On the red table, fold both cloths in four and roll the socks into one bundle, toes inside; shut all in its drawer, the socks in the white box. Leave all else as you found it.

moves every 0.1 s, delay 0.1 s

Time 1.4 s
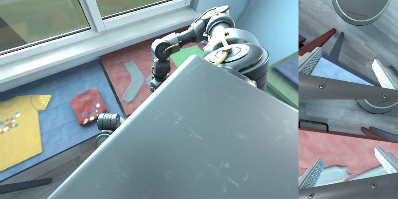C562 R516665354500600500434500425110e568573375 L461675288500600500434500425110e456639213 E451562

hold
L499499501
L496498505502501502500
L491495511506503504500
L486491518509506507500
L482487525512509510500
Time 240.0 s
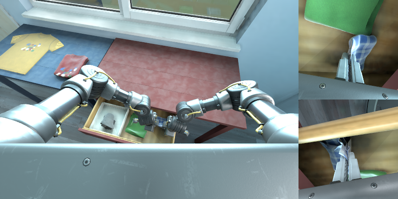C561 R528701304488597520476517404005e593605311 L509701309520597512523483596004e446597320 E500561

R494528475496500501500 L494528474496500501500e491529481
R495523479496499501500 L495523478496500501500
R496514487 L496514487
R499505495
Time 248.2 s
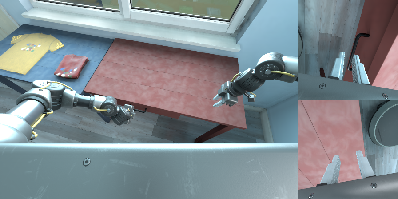C561 R594653330484599504476500403036e647559291 L472685331511592537522461589018e404597314 E500561

L493445501484500505500e514456531
L492441501483500506511e518435538
L491439500483499506500e518416538
L492452499486499505500e514428526
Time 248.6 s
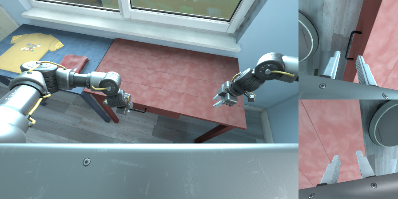C561 R594652330484599504476500403036e647559291 L469665331506598519524480595040e409573327 E500561

L496475499492500503500e507462511
L497493498
L498499499
hold
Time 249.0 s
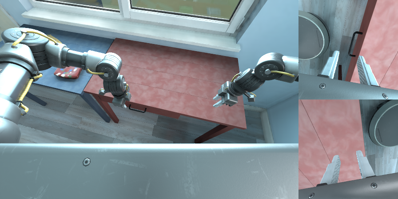C561 R594653330484599504476500403036e646559291 L468656331503599510524489596040e410563330 E500561

hold
hold
hold
hold
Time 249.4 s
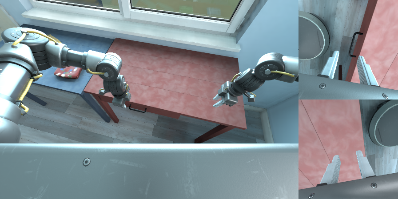C561 R594653330484599504476500403036e646559291 L468656331503599510524490596040e410563330 E500561

hold
hold
hold
hold
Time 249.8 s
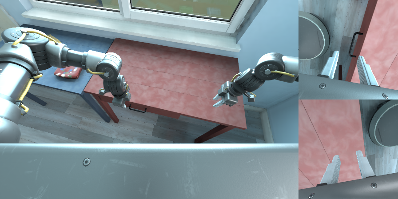C561 R594653330484599504476500403036e647559291 L468656331503599510524490596040e411563330 E500561

hold
hold
hold
hold
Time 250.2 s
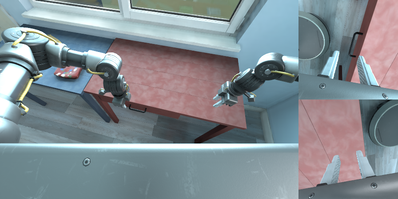C561 R594653330484599504476500403036e647559291 L468656331503599510524490596040e411563330 E500561

hold
hold
hold
hold
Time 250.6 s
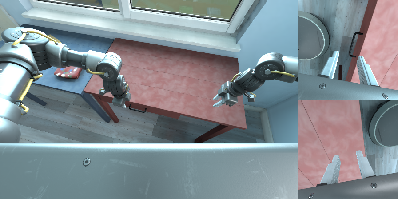C561 R594653330484599504476500403036e647559291 L468656331503599510524490596040e411563330 E500561

done
